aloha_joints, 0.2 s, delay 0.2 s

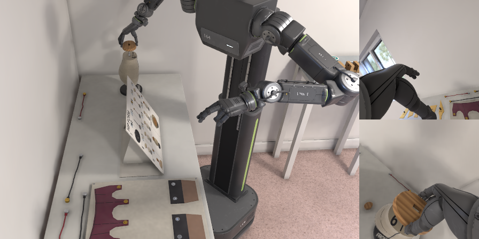R joints 71 135 -124 104 -44 7 140, 100 -617 297, 3 8 -100, 81 -59 -2, 68, tips 13 0 105, 18 81 107, 3 80 105, -11 78 102, -23 79 90. L joints -20 66 11 133 39 -27 41, 469 260 464, 50 -35 -79, -81 14 -57, 81, tips 13 10 103, 20 -89 104, 5 -89 105, -8 -33 56, -18 -33 50. Torso joints 923. Base. Camera 1168 784 1124, -58 -54 -60, -70 71 4
[-0.353, 1.145, 0.185, 2.324, 0.677, -0.477, 0.712, 1.00, 0.013, 0.010, 0.103, 0.020, -0.089, 0.104, 0.005, -0.089, 0.105, -0.008, -0.033, 0.056, -0.018, -0.033, 0.050, 1.237, 2.361, -2.166, 1.818, -0.761, 0.121, 2.439, 0.84, 0.013, 0.000, 0.105, 0.018, 0.081, 0.107, 0.003, 0.080, 0.105, -0.011, 0.078, 0.102, -0.023, 0.079, 0.090, 0.923, 0.000, 0.000, 0.000]

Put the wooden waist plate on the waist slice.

[-0.352, 1.143, 0.185, 2.325, 0.675, -0.479, 0.712, 1.00, 0.013, 0.010, 0.104, 0.020, -0.089, 0.104, 0.005, -0.089, 0.105, -0.009, -0.033, 0.055, -0.017, -0.033, 0.050, 1.308, 2.364, -2.201, 1.779, -0.779, 0.135, 2.397, 0.65, 0.011, 0.017, 0.105, 0.018, 0.078, 0.107, 0.004, 0.070, 0.105, -0.011, 0.075, 0.103, -0.023, 0.079, 0.091, 0.923, 0.000, 0.000, 0.000]
